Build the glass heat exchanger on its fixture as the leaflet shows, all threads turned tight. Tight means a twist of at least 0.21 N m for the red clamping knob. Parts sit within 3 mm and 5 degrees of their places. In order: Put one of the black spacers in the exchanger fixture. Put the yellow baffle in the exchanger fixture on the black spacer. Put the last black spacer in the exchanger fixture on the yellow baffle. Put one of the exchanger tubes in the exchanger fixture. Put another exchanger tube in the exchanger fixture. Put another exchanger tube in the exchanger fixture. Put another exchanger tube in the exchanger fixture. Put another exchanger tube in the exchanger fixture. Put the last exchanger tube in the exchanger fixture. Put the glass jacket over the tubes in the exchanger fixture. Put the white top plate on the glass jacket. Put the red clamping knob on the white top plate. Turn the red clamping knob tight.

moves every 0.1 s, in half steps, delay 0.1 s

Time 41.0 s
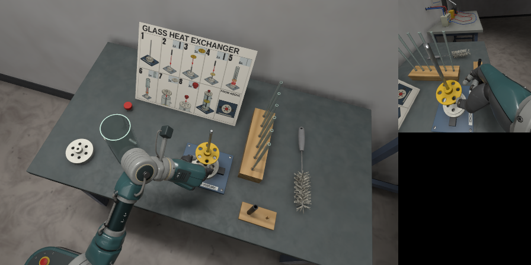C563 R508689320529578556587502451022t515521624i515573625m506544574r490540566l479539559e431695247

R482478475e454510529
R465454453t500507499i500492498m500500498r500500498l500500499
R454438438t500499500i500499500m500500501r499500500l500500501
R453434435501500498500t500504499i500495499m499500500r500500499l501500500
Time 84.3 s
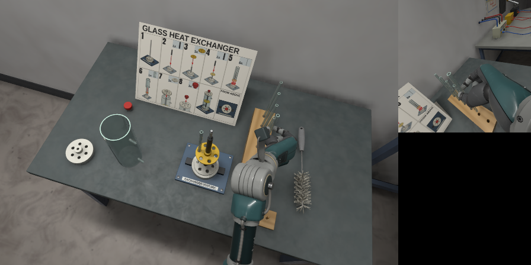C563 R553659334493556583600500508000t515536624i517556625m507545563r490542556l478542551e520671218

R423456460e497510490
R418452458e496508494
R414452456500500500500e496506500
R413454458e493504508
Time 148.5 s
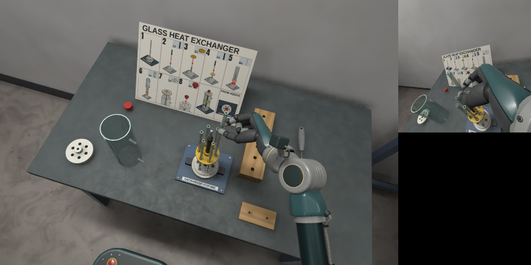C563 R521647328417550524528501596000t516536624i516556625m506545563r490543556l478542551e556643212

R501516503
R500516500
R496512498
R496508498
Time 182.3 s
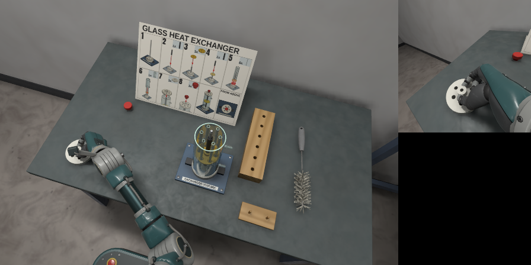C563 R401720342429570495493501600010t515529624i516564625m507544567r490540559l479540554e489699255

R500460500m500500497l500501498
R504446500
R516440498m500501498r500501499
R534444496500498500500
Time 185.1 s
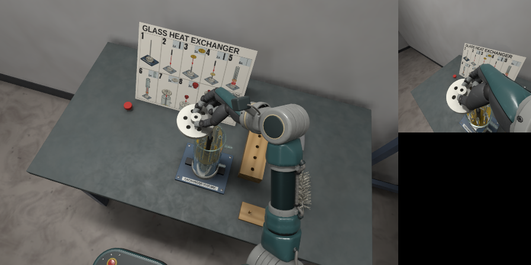C563 R508640331430570490486500599010t515529624i516564625m507545563r490543556l478542551e547656246

R531514493500496500500
R515520495
R503518499
R498508499t504515496i501486496
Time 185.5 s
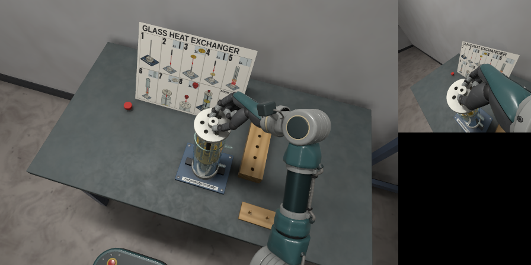C563 R515644330430570488484500599010t515529624i516564625m507545563r490543556l478542551e547657244

hold
hold
hold
hold
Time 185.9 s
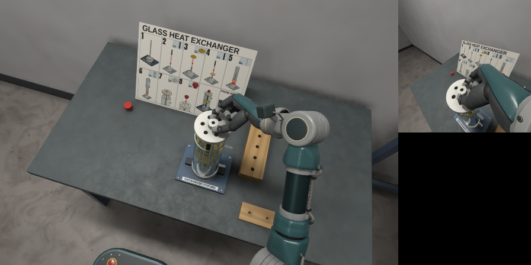C563 R515645330430570488484500599010t516530624i515565626m507545563r490543556l478542551e547657244

hold
hold
hold
R495500496502504501500
R495502496504506502500
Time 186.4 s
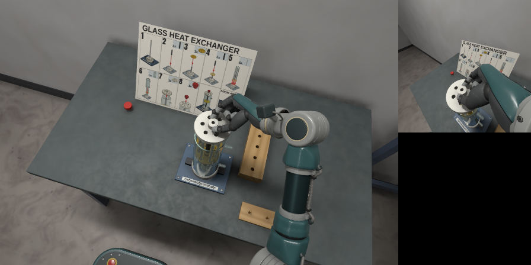C563 R515645330429570489485500599010t516530624i515565626m507545563r490543556l478542551e547658244

R497506497506506502500
R496508498506506502500t501514496
R496514498
R499514497
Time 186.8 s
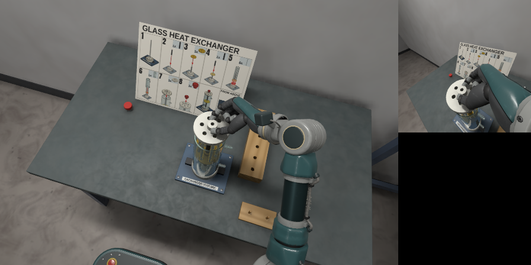C563 R515648330428569494489497599010t515530624i515565626m507545563r490543556l478542551e547660240

R498508499
hold
hold
hold
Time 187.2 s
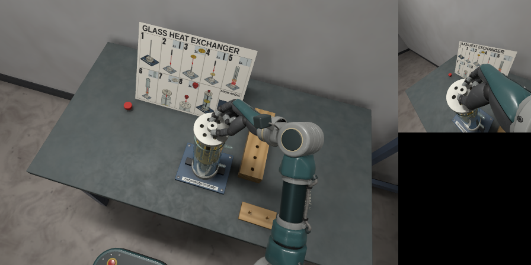C563 R515649330428569494489497599010t515530624i515565626m507545563r490543556l478542551e547661240

R497504497500502500500
R497510497
R499514497498502499500
R498516499498502499500
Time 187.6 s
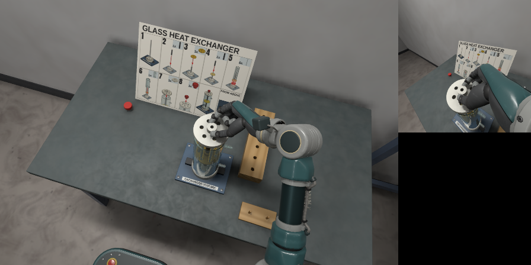C563 R515651330428569495490497599010t515530624i515565626m507545563r490543556l478542551e547662238

R498516499498504499500
R496512498
R497506497
hold
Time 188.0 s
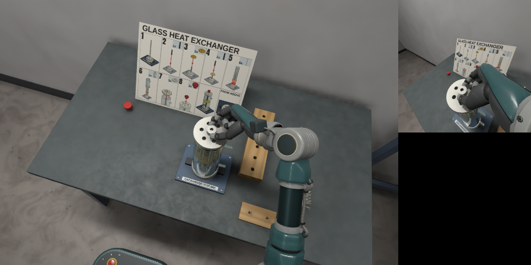C563 R515654330428569496492498600010t515530624i515565626m507545563r490543556l478542551e546663237

R498498499
hold
hold
R498504499
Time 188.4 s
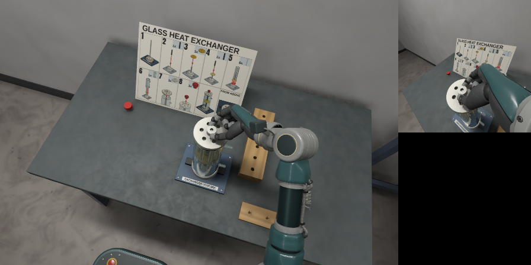C563 R515654330428569495492498600010t515530624i515565626m507545563r490543556l478542551e546663237

R498512499
R496516498
R496514498
R498508499
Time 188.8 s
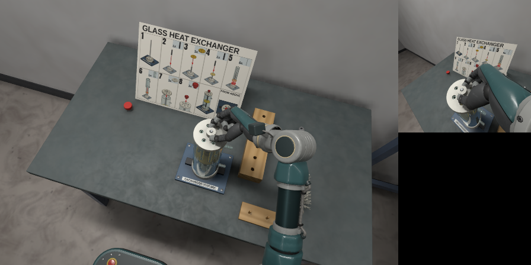C563 R515657330428569495492498600010t515530624i515565626m507545563r490543556l478542551e546664236

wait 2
Rt501513496
Rt501506498i501493498
Rt500499500i500501500
hold
Rt500499500i500502500
Rt500498500i500502500
Rt500497500i500503500
Rt500494500i500506500m500499505r500499502l500499501
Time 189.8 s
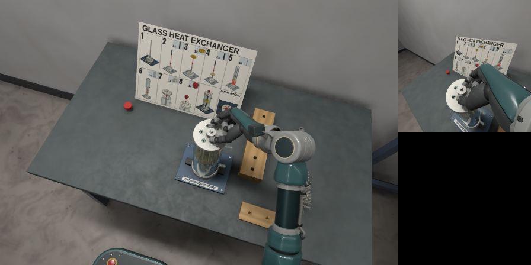C563 R515658330428569495492498600015t516526624i515568626m507545563r490543556l478542551e546664236

Rm500499506r500498506l501498505
Ri500503500m500500507r500498504l501498504
Rm500500506r500499507l501499506
Rt499499500m500500505r500499505
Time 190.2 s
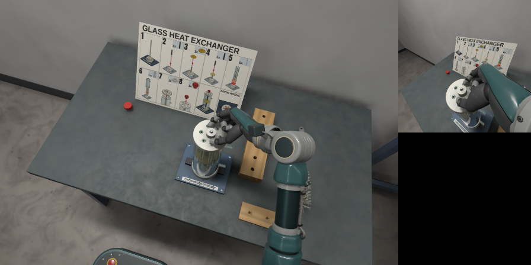C563 R515658330428569496492498600021t516522624i515573626m507544570r490541560l478540555e546664236

Rm500500502r500499505l500499504
R499494497m500500502r500500502l500500502
R503484499
R509470499
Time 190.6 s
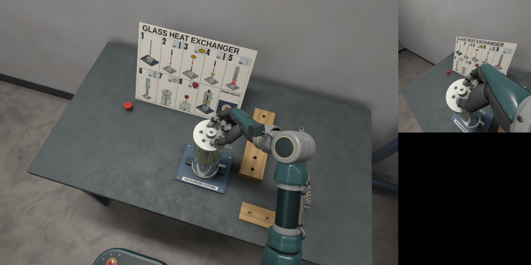C563 R515657330428569495492498600022t515521624i515573626m507543573r490540566l478539559e546664236

R513460501
R511460500
R507468499
R503480497
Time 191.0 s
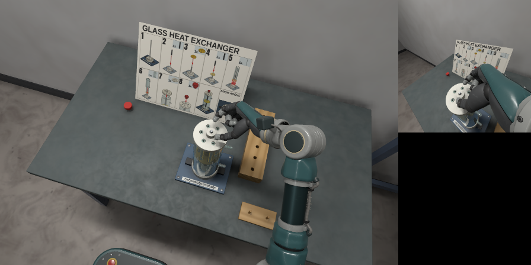C563 R518649331428569495492498600022t515521624i515573626m507543574r490541566l478539559e547660239

hold
hold
hold
Rt500499500i500502500m499500501
Rt500491502i501511502m499500513
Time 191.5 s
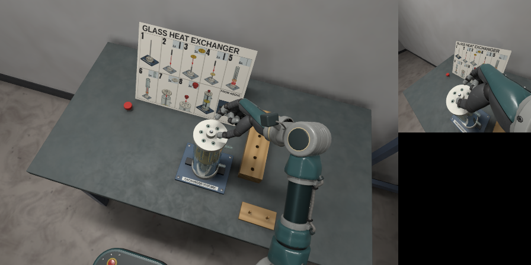C563 R519648331428569495492498600022t515521624i515573626m506543574r490541566l478539559e547659240

Rt500479501i503521501m498516536
R498498499t500472499i506526499m498547547
Rt501476497i505519497m499559535
Ri506512497m502542513
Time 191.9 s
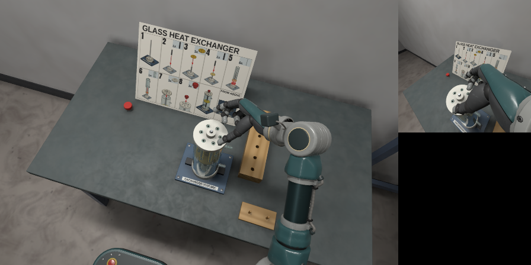C563 R519648331428569495492498600084t515493625i520601626m504584624r490541566l478539559e547659240

Rm502523501
hold
Ri501502499m501500500
R488500502t499505501i500497500m500490500
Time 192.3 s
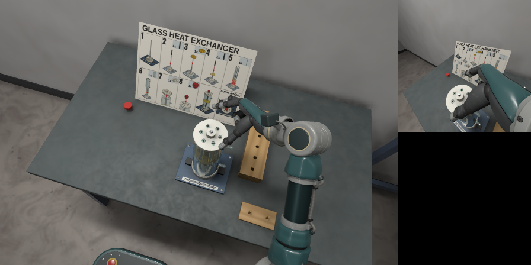C563 R519648331428569495492498600096t516488623i524601626m506605625r490541566l478539559e547659240

R475500507499498497500t499511501i500491499m500488500
R455500516499498493500t500514501m500488500
R434502525500498489500t500513500i500496498m500488500
R417502533501498487500t500512500i500494499m500488500
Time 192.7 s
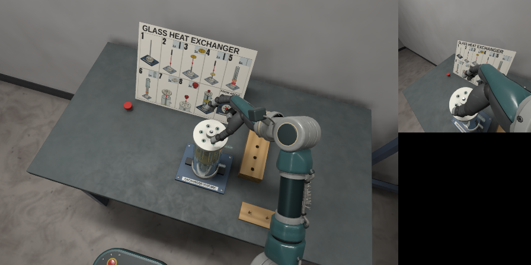C563 R510648334431573494490499600073t515502624i523592625m506589625r490541566l478539559e546660244

R405504537500498485500t500512500i500489500m500488500
R401506542500498483500t500510500i500487500m500495500
R401512546503496482500t500504500i500494500m500496500
R404520550504496480500t500503500i500496500
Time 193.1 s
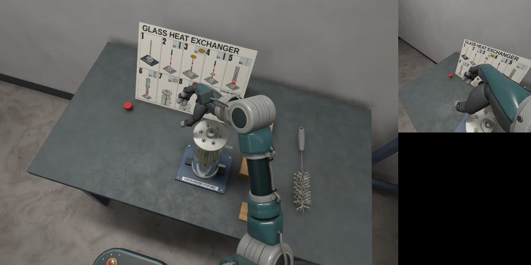C563 R490651343441581493488500599050t515514624i523579625m506579625r490541566l478539559e540660258

R407526553503496477500t500501500i500499500
R413532555503496476500t500506499i500496500m500496499r500500499l501500499
R416538559504496474500t500501500i500499500m500499500r500499500l501500500
R419542560504496474500t500506500i500497500m500497500r500500499l501500499
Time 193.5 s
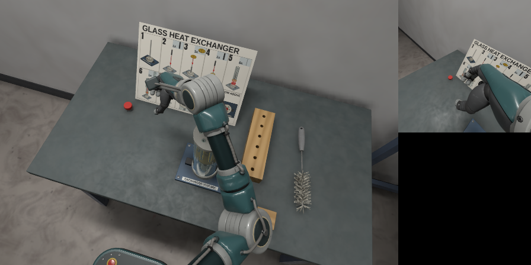C563 R471658356457590493484501599043t515518624i523577625m506576625r490540565l479539559e529658273

R419544560507496473500t500498500i500501500m500502500r500500501l500500501
R422546559507494473500
R425550558504494474500t500497500m500502500
R432560555505496478500
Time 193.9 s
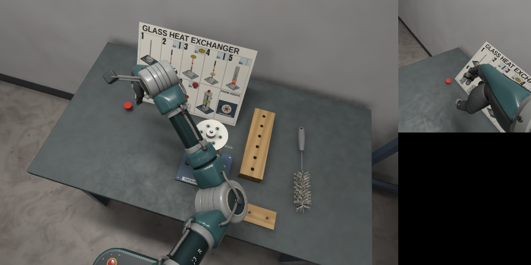C563 R455669369476597494480501598046t515516624i523577625m506577625r490540566l479539560e515656285

R442570552506498481500
R453580548505498483500
R461588542503498486500
R466594540503498488500
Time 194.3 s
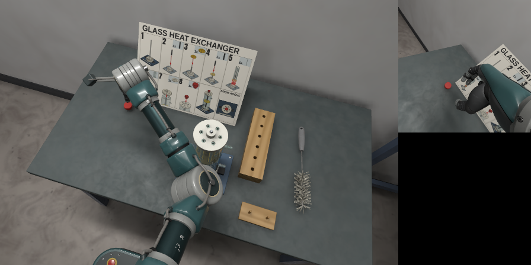C563 R444686380489599496478501597046t515516624i523578625m506577625r490540566l479539560e501658291

R469596539505498489500
R470592535505498489500
R474582533504498491500e445500514
R481564525502500494500e459488516
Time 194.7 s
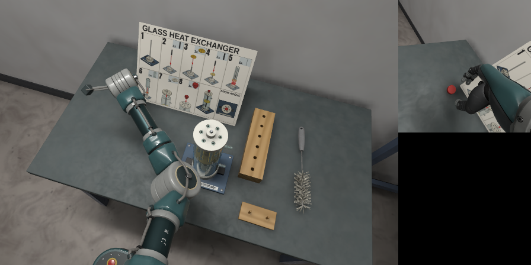C563 R438705388497600498476501597046t515516624i523578625m506577625r490540566l479539560e489660294

R489544517502500496500e471484512
R494526509e484488508
hold
hold
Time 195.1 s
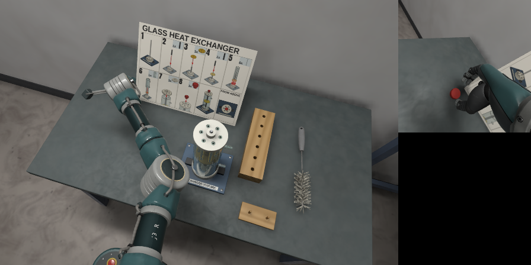C563 R436712391499600499476501597046t515516624i523578625m506577625r490540566l479539560e485657296

hold
R499500497
R499500497501500498500
R499502497
hold
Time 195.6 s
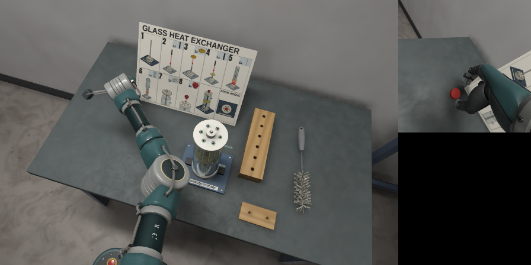C563 R437712391500600499476501597046t515516624i523578625m506577625r490540566l479539560e485657296

hold
hold
R499508497
R501518498e495498502
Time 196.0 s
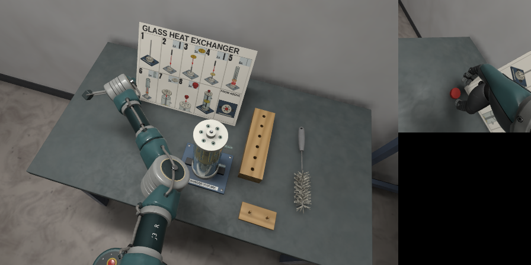C563 R437713391500600499476501597046t515516624i523578625m506577625r490540566l479539560e485658296

R501528498e494494504
R498530499e490494503
R497530497e488498502
R499526497e488500502
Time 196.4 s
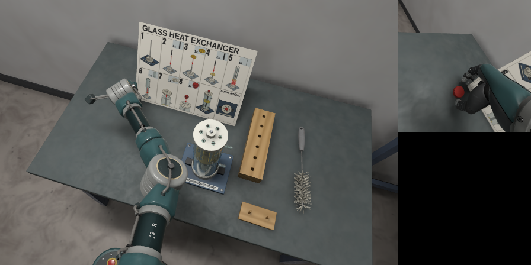C563 R437720391500600499476501597046t515516624i523578625m506577625r490540566l479539560e484657296

R501524498e487502501
R499518497e488500502
R499510497
hold
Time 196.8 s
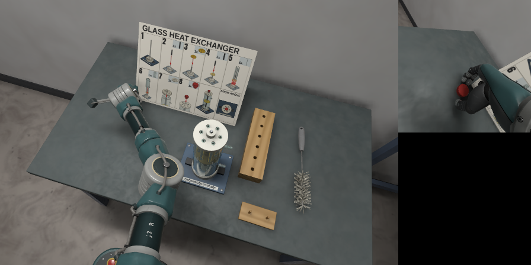C563 R437723391500600499476500597046t515516624i523578625m506577625r490540566l479539560e482657296

hold
Rt500503500i500498500m500498500
Rt500505500i500495500m500496500
Rt500505500m500496500
Rt500504500i500496500m500496500
Rt500504500i500496500m500496500
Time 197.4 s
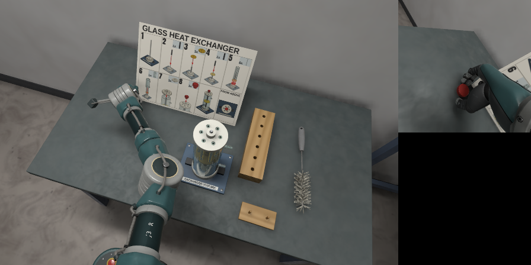C563 R437723391500600499476500597037t515521624i523573625m506574625r490540566l479539560e482657296

Ri500496500m500496500
Rt500504500i500496500m500496500
Rt500504500i500496500m500496500
Rt500504500i500496500m500496500
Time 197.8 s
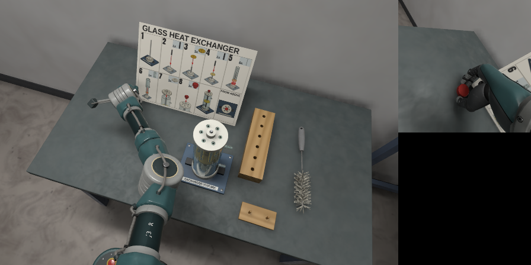C563 R437723391500600499476500597029t515525624i523568625m506569625r490540566l479539560e482657296

Rt500499500i500498500m500501500
Rt500507498i500498499m500498499r500500499l500500499
Rt501515496i499494498m500494498r500500497l500500497
Rt502521494i499491498m500491497l501500497
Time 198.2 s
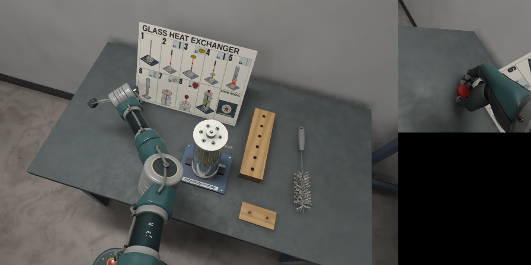C563 R437723391500600499476500597026t515527624i524567625m506568625r490540565l478539559e482657296

Rt502519495i499491498r500500497
Ri499490498m500490497r500500497l501501498
Ri499490497l501500498
Rr500500497l500500498
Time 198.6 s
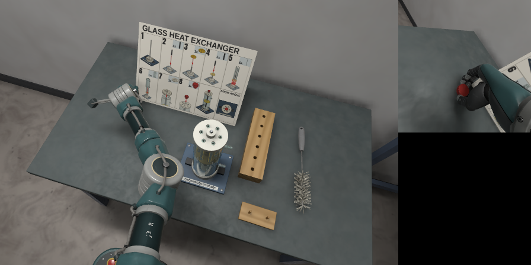C563 R437723391500600499476500597024t515528624i524567625m506567625r490540562l479540556e482657296

R499496497l500500498
R499486497r500501497l500500498e505488504
R499472497e512476507
R499452497r500501497l500501498e519472508
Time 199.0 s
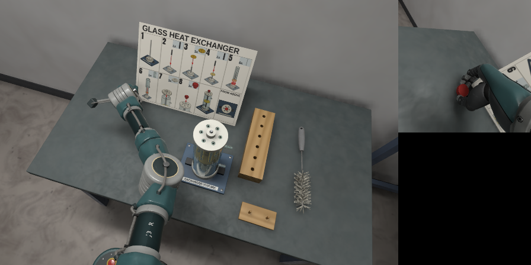C563 R437722391500600500476500597024t516527624i524566625m507567625r490541559l479540553e484655297

R502440496e523472507
R507438488499498502500
R518442477500494500500r500501499l500501499
R530442465500490500500
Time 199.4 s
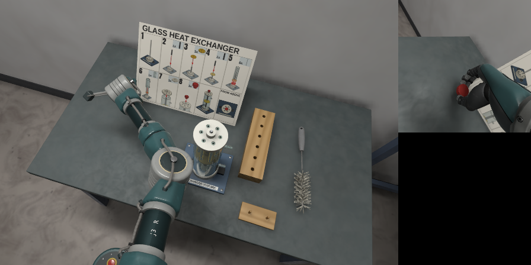C563 R438710390499600500475500597024t516527624i524566625m507567625r490541557l478541552e493649297

R540438454500488500500
R548436446500488500500
R548432446497486501500
R542438450497486501500
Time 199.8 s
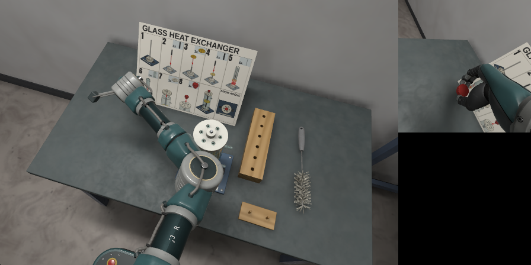C563 R448696380500600500467500594024t516527624i524566625m507567625r490542556l478542551e511645292

R534448458498488499500
R524462469498492499500
R515476480
R506488490500498500500
